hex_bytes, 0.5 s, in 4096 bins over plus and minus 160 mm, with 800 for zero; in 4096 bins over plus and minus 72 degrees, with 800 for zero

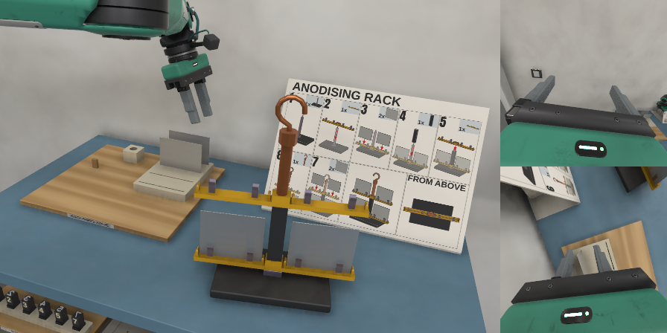R -86 337 892, 32 94 -13, -45 3 -89, 40. L -1193 -215 822, 41 7 91, 91 1 -42, 110. Base. Camera 529, 3 46 89, 100 -7 0

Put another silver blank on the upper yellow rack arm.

61B70693F825817725A2E7FF7FC7FD800800800000800800800
